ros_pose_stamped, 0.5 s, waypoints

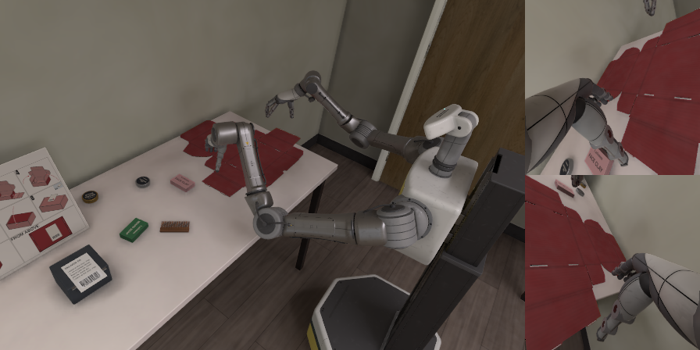R 810 -302 884, 16 -5 -99, 77 64 9, 104, tips 9 -10 133, 25 112 135, 6 113 135, -11 113 131. L 807 176 885, 11 2 -99, -78 63 -7, 104, tips 9 10 133, 25 -112 135, 6 -113 135, -11 -113 131. Base. Camera 56 1065 1748, 40 -67 -62, -82 -57 9
right_pose: {position: {x: 0.8097, y: -0.3025, z: 0.8836}, orientation: {x: 0.427, y: 0.900, z: 0.009, w: 0.083}}
right_gripper: {position: 0.1037}
right_thumb: {thumb_x: 0.0088, thumb_y: -0.0100, thumb_z: 0.1331}
right_index: {index_x: 0.0249, index_y: 0.1123, index_z: 0.1349}
right_middle: {middle_x: 0.0065, middle_y: 0.1127, middle_z: 0.1353}
right_ring: {ring_x: -0.0113, ring_y: 0.1131, ring_z: 0.1313}
left_pose: {position: {x: 0.8074, y: 0.1763, z: 0.8854}, orientation: {x: -0.433, y: 0.900, z: -0.013, w: 0.053}}
left_gripper: {position: 0.1037}
left_thumb: {thumb_x: 0.0088, thumb_y: 0.0100, thumb_z: 0.1331}
left_index: {index_x: 0.0249, index_y: -0.1124, index_z: 0.1349}
left_middle: {middle_x: 0.0065, middle_y: -0.1126, middle_z: 0.1353}
left_ring: {ring_x: -0.0114, ring_y: -0.1132, ring_z: 0.1313}
base: {forward: 0.0000, left: 0.0000, turn_left: 0.000}

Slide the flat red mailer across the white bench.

right_pose: {position: {x: 0.8086, y: -0.2870, z: 0.8838}, orientation: {x: 0.440, y: 0.896, z: 0.012, w: 0.053}}
right_thumb: {thumb_x: 0.0088, thumb_y: -0.0099, thumb_z: 0.1331}
right_index: {index_x: 0.0249, index_y: 0.1122, index_z: 0.1349}
right_middle: {middle_x: 0.0065, middle_y: 0.1127, middle_z: 0.1354}
right_ring: {ring_x: -0.0114, ring_y: 0.1130, ring_z: 0.1314}
left_pose: {position: {x: 0.8074, y: 0.1761, z: 0.8853}, orientation: {x: -0.433, y: 0.900, z: -0.013, w: 0.053}}
left_thumb: {thumb_x: 0.0088, thumb_y: 0.0099, thumb_z: 0.1331}
left_index: {index_x: 0.0249, index_y: -0.1125, index_z: 0.1348}
left_ring: {ring_x: -0.0114, ring_y: -0.1133, ring_z: 0.1313}
base: {forward: 0.0001, left: 0.0001, turn_left: 0.000}
